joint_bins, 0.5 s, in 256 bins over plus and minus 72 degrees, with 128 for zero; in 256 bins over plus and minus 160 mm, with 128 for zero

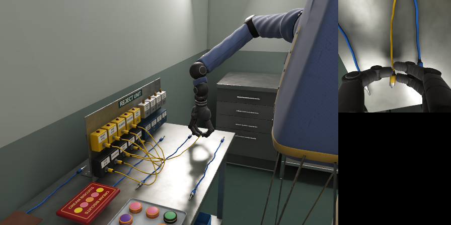R joints 89 64 -120 119 -64 -15 160, 548 -416 35, -1 -2 -100, 95 -30 -1, 2, tips 0 -15 158, 15 6 159, -15 13 160. Torso joints 860. Base. Camera 150 938 689, 37 -86 -35, -92 -39 -2

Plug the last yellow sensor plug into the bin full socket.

132 129 128 130 125 130 130 0 128 129 128 128 128 128 128 126 128 128 128 128 128
